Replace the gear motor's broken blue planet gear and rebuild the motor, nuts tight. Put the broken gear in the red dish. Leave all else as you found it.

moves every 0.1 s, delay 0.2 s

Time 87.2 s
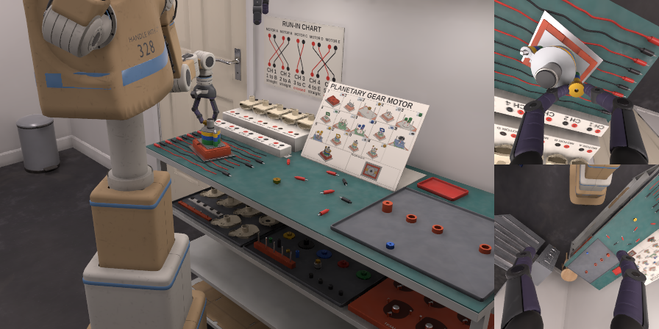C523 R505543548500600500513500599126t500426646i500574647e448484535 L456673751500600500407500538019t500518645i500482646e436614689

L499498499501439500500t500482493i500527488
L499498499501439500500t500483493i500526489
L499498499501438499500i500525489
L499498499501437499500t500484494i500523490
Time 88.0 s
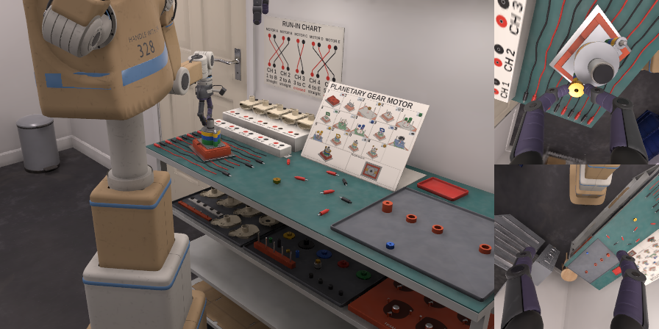C523 R505543548500600500513500599126t500426646i500574647e448484535 L456673751500600500476500403020t500518645i500482646e435615687

hold
Lt500490496i500515494
Lt500496499i500505499
L499498499501503500500t500501500i500499500
L499498499500515500500t500503500i500497500
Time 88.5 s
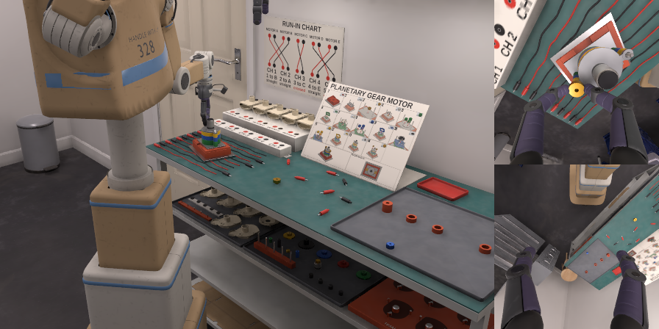C523 R505543548500600500513500599126t500426646i500574647e448484535 L456673751500600500488500401020t500519645i500482646e435615688

L498499499500530500500i500497500
L499499499500546500500
L499499499500556500500t500501500
L499498499500561500500t500501500i500499500
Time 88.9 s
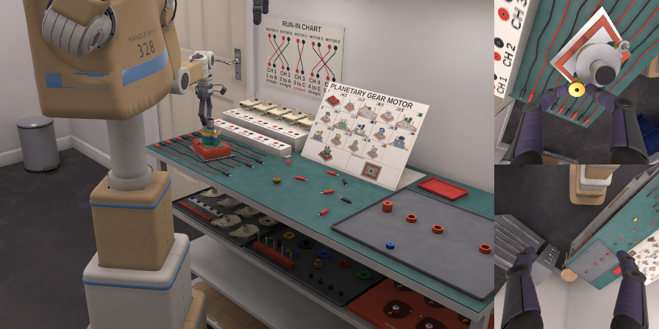C523 R505543548500600500513500599126t500426646i500574647e448484535 L456673752499600500467500406026t500522646i500479646e435615687

L498498499500561500500t500501500i500498500
L498498499499561500500t500501500
L499498499499561500500
L500498499500561500500
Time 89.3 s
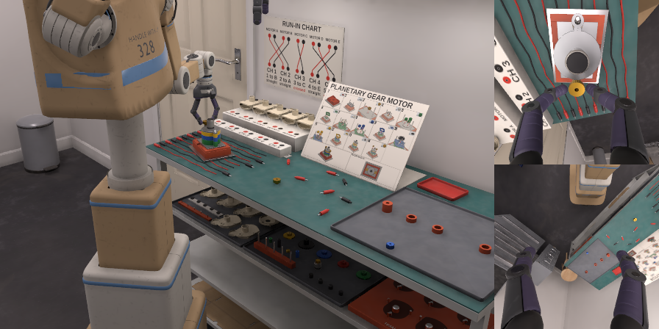C523 R505543548500600500513500599126t500426646i500574647e448484535 L456673752500600501407500463029t500523646i500478646e435615687

L499498499500557500500
L498499499500537500500
L499498499500515500500
L499498499
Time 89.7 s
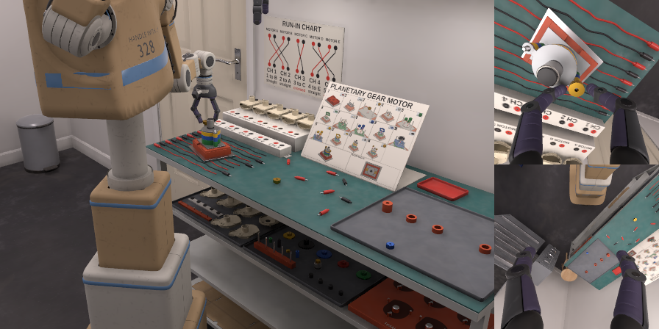C523 R505543548500600500513500599126t500426646i500574647e448484535 L456673752500600500411500546030t500524646i500477646e437614689

hold
Lt500496500i500505500
L499498499500499500500
L499498499500498500500t500496500
